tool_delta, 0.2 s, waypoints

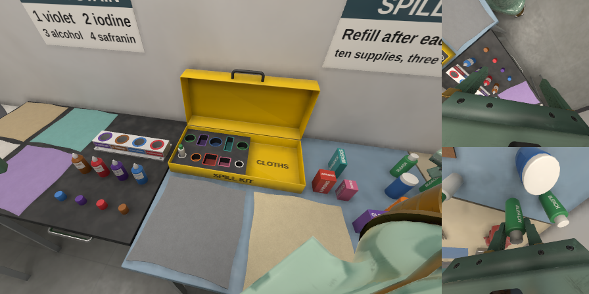R 652 476 329, 37 91 19, -44 -1 90, 36. L -419 251 171, 0 100 0, -85 0 -52, 110. Base. Head -31 46. Camera 571, 0 72 70, 100 0 0

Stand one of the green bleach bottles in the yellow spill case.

R485501464500500500494 L500500501 B500500500 E503503
